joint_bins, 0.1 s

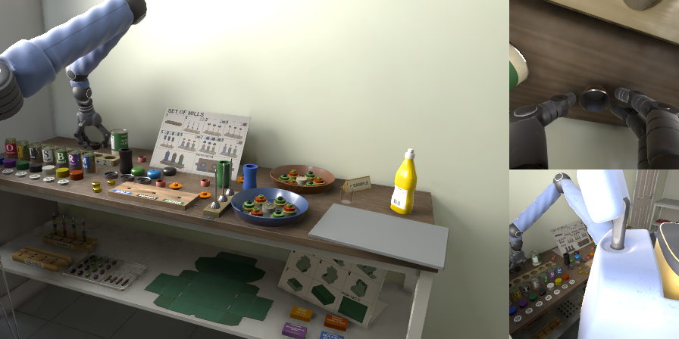R joints -53 141 32 110 -46 -4 81, 816 -367 28, 32 -9 -94, 31 95 1, 64, tips 0 -43 177, 15 45 178, -15 41 178. Torso joints 548. Base. Camera -1200 -716 577, 93 -19 -32, -18 -98 5

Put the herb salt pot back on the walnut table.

130 126 131 129 124 130 127 111 128 128 128 128 128 128 128 128 128 128 128 128 128
